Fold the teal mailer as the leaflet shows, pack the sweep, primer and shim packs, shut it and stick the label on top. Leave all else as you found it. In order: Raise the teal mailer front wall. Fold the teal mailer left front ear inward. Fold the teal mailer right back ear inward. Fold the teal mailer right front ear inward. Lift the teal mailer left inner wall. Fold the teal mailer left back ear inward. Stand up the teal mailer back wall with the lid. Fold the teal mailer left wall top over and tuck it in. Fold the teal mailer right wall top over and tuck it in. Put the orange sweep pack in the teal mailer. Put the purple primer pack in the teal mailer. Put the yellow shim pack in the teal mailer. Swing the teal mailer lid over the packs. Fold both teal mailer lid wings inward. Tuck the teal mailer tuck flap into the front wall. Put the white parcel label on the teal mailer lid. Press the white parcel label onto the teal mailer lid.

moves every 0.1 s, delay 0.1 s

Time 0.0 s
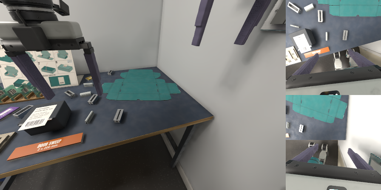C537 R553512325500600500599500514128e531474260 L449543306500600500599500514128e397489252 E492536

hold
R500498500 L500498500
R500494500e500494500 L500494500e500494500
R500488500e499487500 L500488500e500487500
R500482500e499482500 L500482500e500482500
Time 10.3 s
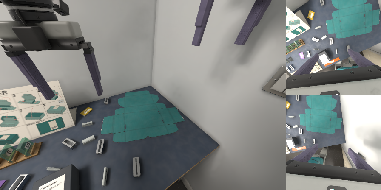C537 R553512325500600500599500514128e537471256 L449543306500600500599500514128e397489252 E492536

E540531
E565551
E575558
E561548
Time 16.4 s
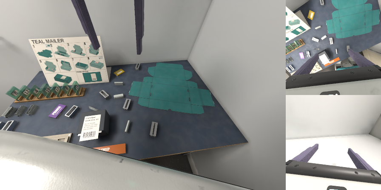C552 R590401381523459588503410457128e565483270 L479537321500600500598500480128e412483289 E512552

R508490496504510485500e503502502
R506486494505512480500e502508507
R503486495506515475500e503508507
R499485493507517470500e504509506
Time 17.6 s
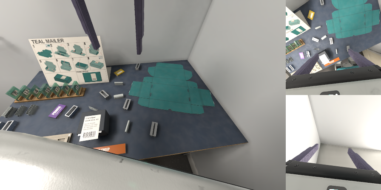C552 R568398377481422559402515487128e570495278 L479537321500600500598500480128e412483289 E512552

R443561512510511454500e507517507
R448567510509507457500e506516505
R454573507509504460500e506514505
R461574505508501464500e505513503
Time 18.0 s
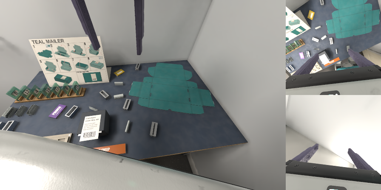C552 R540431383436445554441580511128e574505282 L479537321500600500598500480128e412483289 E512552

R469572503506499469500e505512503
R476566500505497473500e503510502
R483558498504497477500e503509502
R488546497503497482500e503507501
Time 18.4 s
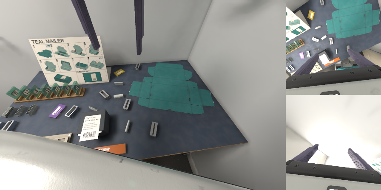C552 R530457384419469549475595518128e576509283 L479537321500600500598500479128e412483289 E512552

R492534497502497488500e501504501
R495520497501498493500e501501502
R498508498500499497500
hold
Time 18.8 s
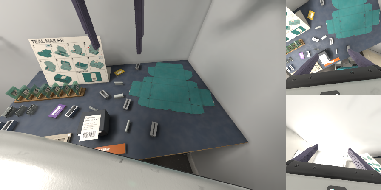C552 R527469383413481546489597520128e577511283 L479537321500600500598500480128e412483289 E512552

hold
R500500500
R498504500501500497500
R493517499503500490500
R485536498507499480500
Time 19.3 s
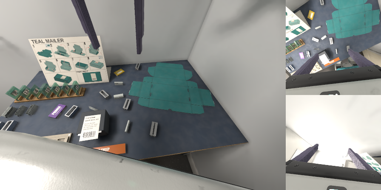C552 R526471383412484545494597521128e577511283 L479537321500600500598500480128e412483289 E512552

R481560497510498469500
R480583495512496460500
R489604491513492453500e515510499
R502620485513486448500e514508497
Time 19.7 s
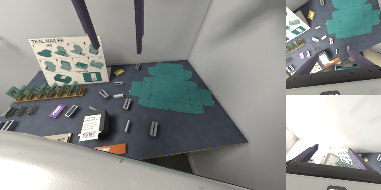C552 R518502381412524542540583538128e581515283 L479537321500600500598500479128e412483289 E512552

R517627479511481447500e512510498
R531625473507477448500e510512498
R542614468503475452500e510510497
R548597466500475459500e510508497
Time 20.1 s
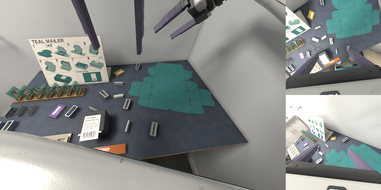C552 R528558371444578527570527567128e587520282 L479537321500600500598500480128e412483289 E512552

R546576468497477467500e507507497
R537553473496482475500e504505499
R524532482497488484500e502504500
R511514491498495493500e500500500
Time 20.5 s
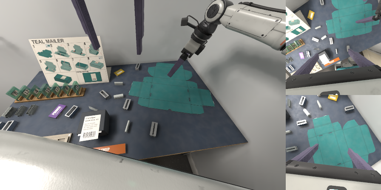C552 R546588358479597512551500586128e591523281 L479537321500600500598500479128e412483289 E512552

R503504497
hold
hold
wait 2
L501501500
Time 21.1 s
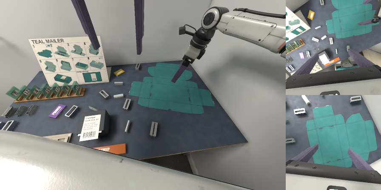C552 R548590357482598510549500587128e591523281 L479537321500600500598500480128e412483289 E512552

L504504498499499498500
L510508495497497495500
L516512491494495491500e495504502
L523516487491492488500e493505501
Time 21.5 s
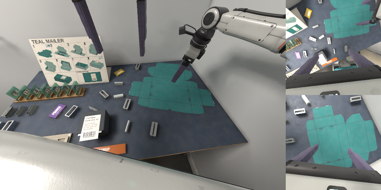C552 R548590357482598510549500587128e590523281 L483540319508600495598492484128e411484290 E512552

L529518483489489485500e492508503
L534518481486486483500e489511504
L537514479483483481500e488512504
L539511479480479480500e487514503
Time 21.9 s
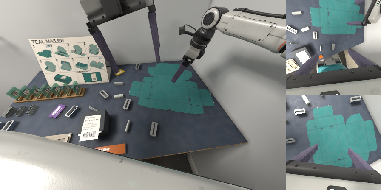C552 R548590357482598510549500587128e590523281 L498548311535592480594467509128e407489291 E512552

L540506481476475480500e486515503
L539501485473472481500e485516503
L536498493471469483500e485517503
L531497501469467484500e484518502
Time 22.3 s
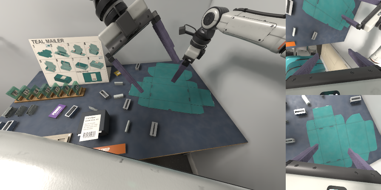C552 R548590357482598510549500587128e591523281 L515549304569566471567458561128e401495292 E512552

L524498510468466486500e484517500
L516501517468466489500e485517500
L509506522469467492500e486516499
L502511524471468494500e486515498
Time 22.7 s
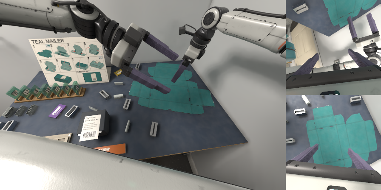C552 R548590357482598510549500587128e591523281 L523550311590541487519490598128e395502292 E512552

L496516524473471495500e488514498
L492519522476474497500
L490520518479478499500
L490518514484483499500
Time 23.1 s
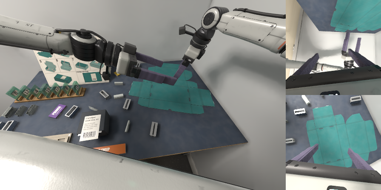C552 R548590357482598510549500587128e591523281 L520558321593536510479528594128e391507291 E512552

L492514510489488500500
L495509505493493501500
L498504501497497500500
hold
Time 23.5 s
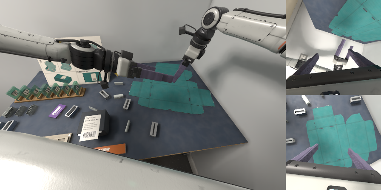C552 R548590357482598510549500587128e590523281 L518562323591538517467539586128e389509291 E512552

hold
hold
hold
L501500502500499500500
L502500509498496500500
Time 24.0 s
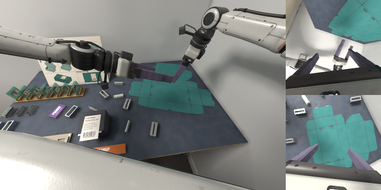C552 R548590357482598510549500587128e591523281 L518562324591537518467539586128e389509291 E512552

L504500519495491500500
L505501530491486500500
L506502539488481499500
L506505545486476499500e520500515
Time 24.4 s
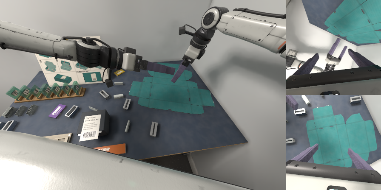C552 R548590357482598511549500587128e590523281 L520563336586540531451550572128e395507295 E512552

L504510547483472499500e524502517
L501515546480469499500e527501517
L499521540477466500500e531504518
L497527529475465501500e534506518
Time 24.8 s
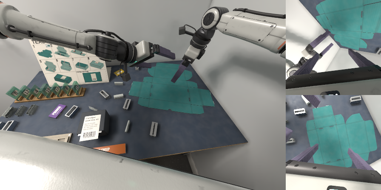C552 R548590357482598511549500587128e590523281 L521569356566553553428566524128e408508303 E512552

L495533515473465502500e537508517
L495534502471463501500e537511516
L496531490470462499500e537513514
L498527478471463499500e535514511
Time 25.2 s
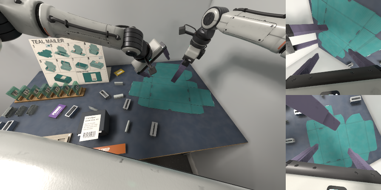C552 R548590357482598511549500587128e590523281 L519584358535578552435560454128e424513310 E512552

L499524467472465502500e535516509
L499520460473469504500e530514506
L500515456476474505500e527513504
L500510458480479505500e523512503
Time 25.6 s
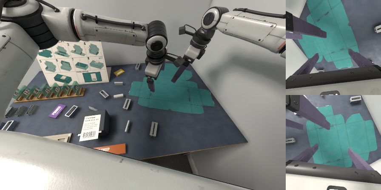C552 R548590357482598510549500587128e590523281 L519592341511596526467529410128e437519313 E512552

L500505463483484505500e518511502
L500502471487489505500
L500501482492494503500
L500500492
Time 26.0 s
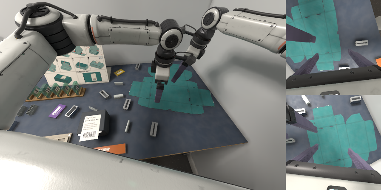C552 R548590357482598510549500587128e590523281 L519594328502600508484508402128e443522313 E512552

L500500498499500501500
L500500500
L500500501500500500500
R500500500500500500460 L500500500500500500460
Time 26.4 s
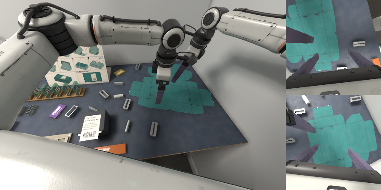C552 R548590357482598510549500587128e590523281 L519594327501600507484507402128e444522313 E512552

R494510501501496503460 L500511501500500500460
R487526503503492507460 L500528502500500500460
R482538505504489510500 L500537503500500499460
R480541505504488512460 L500535502500499499476
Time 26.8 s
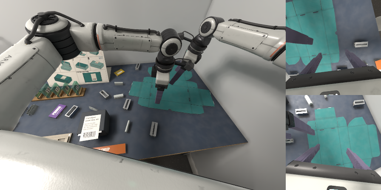C552 R543600358472595511539501592094e591531281 L519604328501600507484507402082e444528314 E512552

R480541504504488512460 L500523501
R481541503505488512460 L500510501501500500500
R485538502504491508460e491527501
R492534502502497503460e490519502
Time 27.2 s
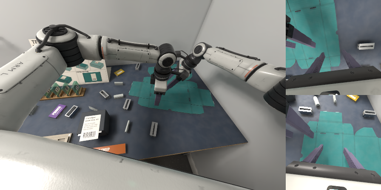C552 R535618359455589510523501597069e588546282 L519611329501600507485507401076e444532314 E512552

R496525501501500501460e493513502
R499517500500500500460
R500511498500500500463
R500511495
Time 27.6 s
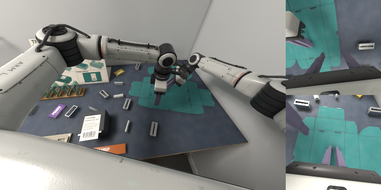C552 R534625360454588511522500597000e586550283 L519610329501600507485508401076e444531314 E512552

R500512495
R500513494
hold
hold
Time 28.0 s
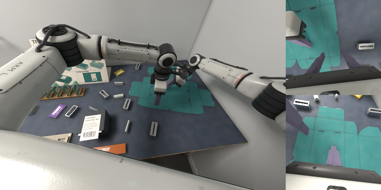C552 R534625360453588512523499597000e587550282 L519610329501600507485508401076e444531315 E512552

hold
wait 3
R501517493 L501512502
R503521492 L501524502
R503522491 L501529502e505511500
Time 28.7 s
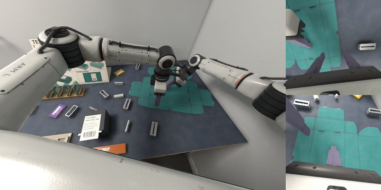C552 R534625360453587513523498597000e588550282 L519615329501600507485508401076e445535315 E512552

L500528502
L501525502
L501521503
L500513502
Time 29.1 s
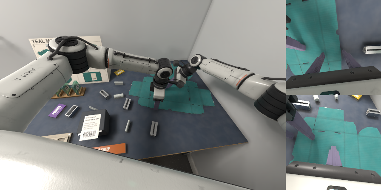C552 R534625360452587513523498597000e589550282 L519625330501600507485507401076e447539315 E512552

L501505502
L501503505
L502503509
L502503513
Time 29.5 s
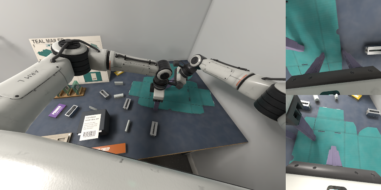C552 R534625360452587514523497597000e589550282 L519626330501600506484506401077e447539315 E512552

L502502514
L502498514
L502492513
L502487514
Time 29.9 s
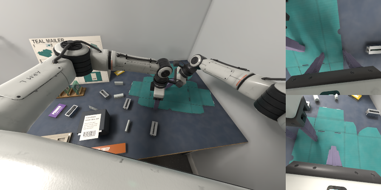C552 R534625361452587514523497597000e589550282 L520625332501600504484504401079e448540315 E512552

L502484516
L503482519
L503480521
L503484513
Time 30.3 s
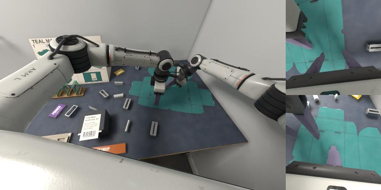C552 R534625360452587514523498597000e589550282 L520618337501600507484507401076e448536314 E512552

L503486511
L500490498e498490500
L497496484
L496508479
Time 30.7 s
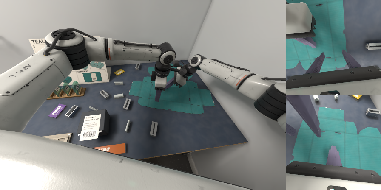C552 R534625360452587514523498597000e589550282 L520613335502600508485508401076e447533315 E512552

L497520482
L499526491
L501524500
L502514509
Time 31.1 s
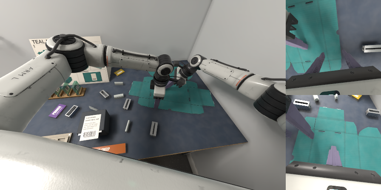C552 R534625360452587514523498597000e589550282 L519622330501600508485508401076e446538315 E512552

L503502515
L503492515
L502488512
L502487512
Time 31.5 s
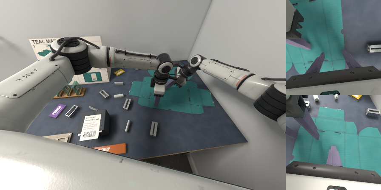C552 R534625360452587514523498597000e589550282 L520620336502600507485508401076e448538314 E512552

L503487513e505490500
L503489515
L503492518
L504497522
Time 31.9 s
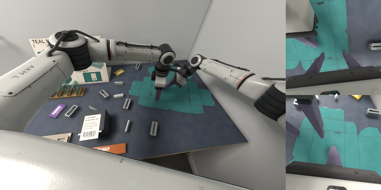C552 R534625360452587514523498597000e589550282 L521614342502600507485508401076e450534314 E512552

L504503526
L505509529
L506513530
L505515525
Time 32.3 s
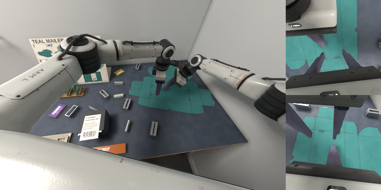C552 R534625360452587514523498597000e589550282 L523617354501600507485507401076e458538312 E512552

L503516519
L502512512
L502507506
hold
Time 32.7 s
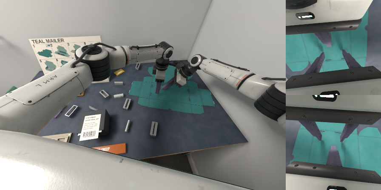C552 R534625360452587514523498597000e589550282 L524621359501600507485507401076e463542311 E512552

L500500501
R502522491 L499487497
L499472491e488479506
L498463487
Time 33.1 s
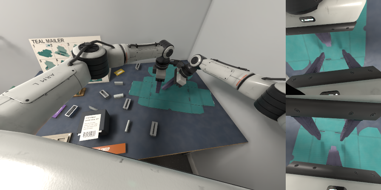C552 R534625360452587513523498597000e588550282 L524615357502600508485508402076e460538312 E512552

L497464486
L498478491
hold
hold
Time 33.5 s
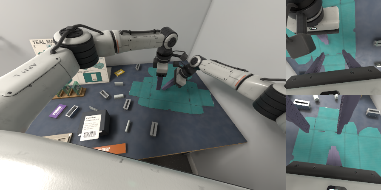C552 R534626360452587514523498597000e588551282 L523605352502600508485508402076e455532313 E512552

hold
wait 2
L501502502
L501503502
hold
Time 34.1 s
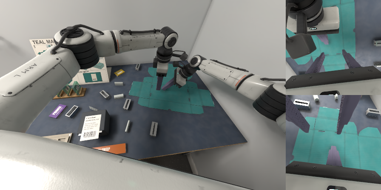C552 R534626360452587514523498597000e588551282 L523605352501600508485508401076e456532313 E512552

hold
hold
R503523492 L499508488
R503523493 L496515474
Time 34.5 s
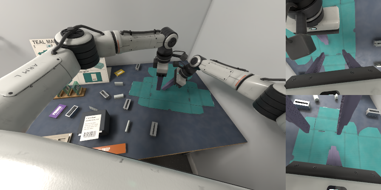C552 R534626360452587513523498597000e588551282 L523607350502600508485508401076e454533314 E512552

L494519468499501500500e482502503
L495520467
L496522469
L496525474
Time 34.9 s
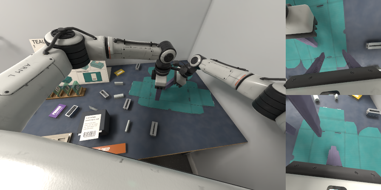C552 R534625361452587513523498597000e588550282 L520614335502600508484508402076e447534315 E512552

L497526484
L499526493
L500523499
L501520502
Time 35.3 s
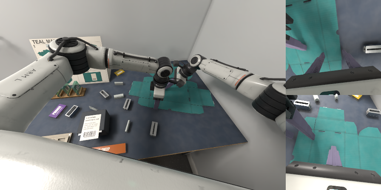C552 R534625361452587513523498597000e588550282 L520625330502600507484507402076e447540315 E512552

L501512502
L501506502
L501506506
L502506510e504498500
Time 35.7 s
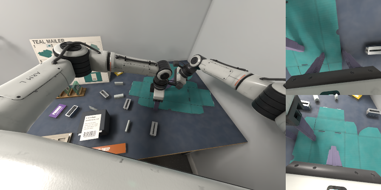C552 R534625361452587513523498597000e588551283 L520627331501600505484506402077e447541315 E512552

L503505515e505498500
L503505518
L502504515
hold
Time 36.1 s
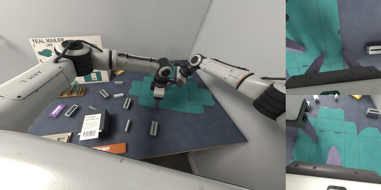C552 R534624361452587513523498597000e588550283 L520626332501600503483503402078e449540315 E512552

hold
L501501514
L500499514
L500495515
L501492514
L501489514
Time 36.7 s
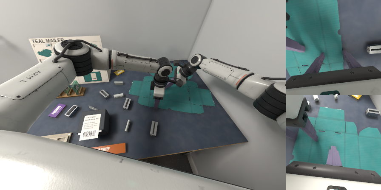C552 R534624361452587514523498597000e588550282 L520625332501600504483504402079e449539315 E512552

L501488515
L501491515
hold
L501498513
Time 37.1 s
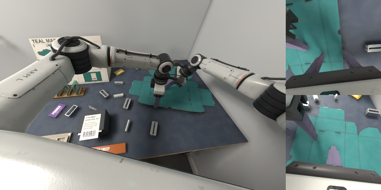C552 R534624361452587514523497597000e588550282 L520622333501600504483504402079e448538315 E512552

hold
L501498513
L501494515
L501489518
L501487520
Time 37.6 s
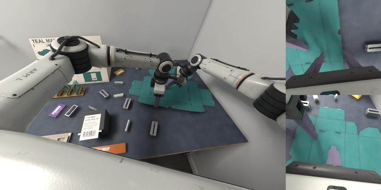C552 R534624361452587514523497597000e588550282 L520620334501600504483504402079e448537315 E512552

L502488521
L502489522
L502491521
L499494508
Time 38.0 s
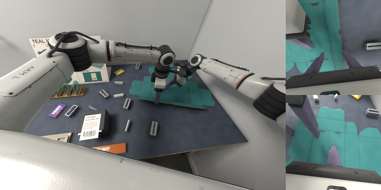C552 R534625361452587514523497597000e588550283 L521614338501600503483504402078e449535315 E512552

L497499492504500500500
L496509483e492498501
L498519483e494503501
L499525492e499509500
